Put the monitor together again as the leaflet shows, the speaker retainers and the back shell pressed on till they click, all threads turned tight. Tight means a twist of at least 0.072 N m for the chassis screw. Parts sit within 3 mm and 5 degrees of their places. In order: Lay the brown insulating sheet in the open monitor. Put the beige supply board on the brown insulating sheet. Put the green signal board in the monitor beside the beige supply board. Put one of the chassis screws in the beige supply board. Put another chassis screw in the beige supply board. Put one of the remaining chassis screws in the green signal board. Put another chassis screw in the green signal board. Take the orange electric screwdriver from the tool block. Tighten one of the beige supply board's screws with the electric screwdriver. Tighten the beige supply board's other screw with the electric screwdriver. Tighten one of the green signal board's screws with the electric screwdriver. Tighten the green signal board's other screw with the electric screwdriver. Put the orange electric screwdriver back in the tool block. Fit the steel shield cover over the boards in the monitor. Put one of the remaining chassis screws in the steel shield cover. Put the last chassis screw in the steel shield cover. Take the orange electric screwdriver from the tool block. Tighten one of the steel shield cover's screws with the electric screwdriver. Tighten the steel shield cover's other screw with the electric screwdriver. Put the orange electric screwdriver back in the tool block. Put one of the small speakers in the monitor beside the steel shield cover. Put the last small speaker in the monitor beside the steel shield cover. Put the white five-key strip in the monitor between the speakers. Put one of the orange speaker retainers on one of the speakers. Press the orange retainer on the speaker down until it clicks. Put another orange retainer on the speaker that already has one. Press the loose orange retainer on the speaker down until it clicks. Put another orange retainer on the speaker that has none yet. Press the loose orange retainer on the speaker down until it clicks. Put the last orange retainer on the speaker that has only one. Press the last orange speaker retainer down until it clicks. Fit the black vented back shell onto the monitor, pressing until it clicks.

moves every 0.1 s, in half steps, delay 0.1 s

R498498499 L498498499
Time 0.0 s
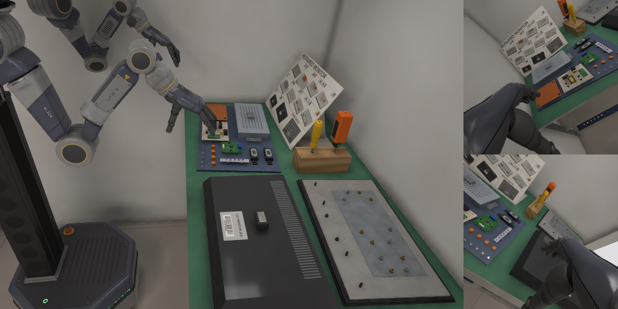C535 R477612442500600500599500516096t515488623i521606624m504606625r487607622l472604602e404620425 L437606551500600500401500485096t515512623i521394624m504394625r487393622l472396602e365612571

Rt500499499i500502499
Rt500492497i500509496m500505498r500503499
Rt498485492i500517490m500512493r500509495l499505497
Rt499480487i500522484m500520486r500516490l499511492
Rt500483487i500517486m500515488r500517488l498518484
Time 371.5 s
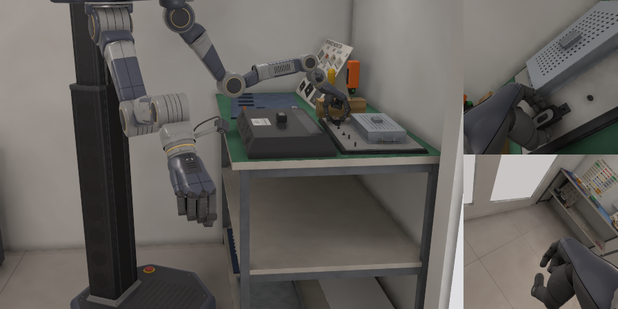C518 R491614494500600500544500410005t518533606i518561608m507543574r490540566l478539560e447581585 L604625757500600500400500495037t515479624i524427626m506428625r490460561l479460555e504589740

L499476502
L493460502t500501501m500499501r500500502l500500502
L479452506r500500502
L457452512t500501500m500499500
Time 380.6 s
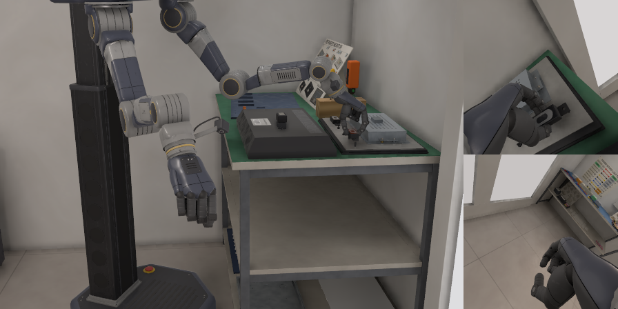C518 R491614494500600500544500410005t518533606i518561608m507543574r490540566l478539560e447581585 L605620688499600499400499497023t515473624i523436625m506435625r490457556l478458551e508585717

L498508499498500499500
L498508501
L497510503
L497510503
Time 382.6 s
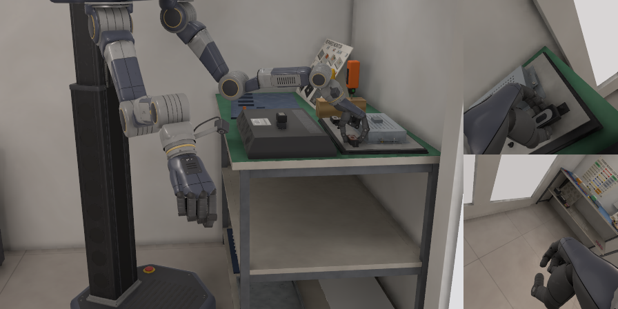C518 R491614493500600500544500410005t518533606i518561608m507543574r490540566l478539560e447581585 L605626687500600498400499497031t515477624i524431625m506431625r490458556l478458551e507585717

Lm500496501r500501503l501502504
Lr500501505l501501505
L499490504m500496500
L499474504r500500504l500500504
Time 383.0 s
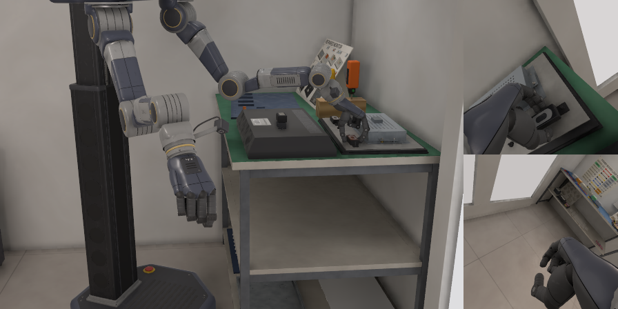C518 R491614493500600500544500410005t518533606i518561608m507543574r490540566l478539560e447581585 L605626687500600498400500497036t515479624i524428626m506429625r490460562l478461556e507585717

L499456502l500500502
L499440502m500501500r500500501e518486503
L498436501m500502500
L499446504
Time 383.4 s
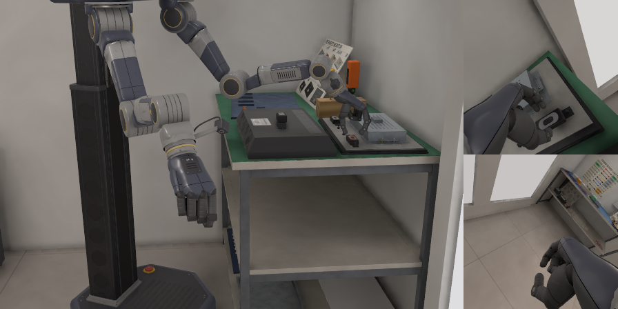C518 R491614494500600500544500410005t518533606i518561608m507543574r490540566l478539560e447581585 L605617687500600498400500497038t515479624i524428626m506426625r490460566l478461560e508584717

L499466504
hold
hold
hold
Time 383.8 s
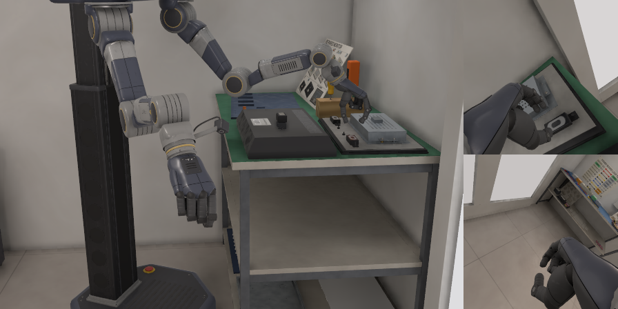C518 R491614494500600500544500410005t518533606i518561608m507543574r490540566l478539560e447582585 L605609687500600498400500497037t515479624i524428626m506428625r490460566l478461560e510582717

Li500498500m500501500
L498498501t500507502i499490502m499510494
Lt500519501i496478501m499525477
Lt500528500i495472499m499525462
Lt500526497i494477496m501516462
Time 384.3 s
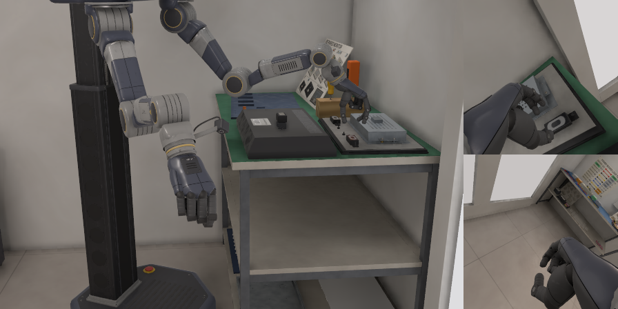C518 R491614494500600500544500410005t518533606i518561608m507543574r490540566l478539560e447582585 L605609687500600498400500497043t515486626i523417627m504440617r490460566l478461560e510582717

Li495488496m501506476
Lm501502490
Lm501501494
Lm500500495
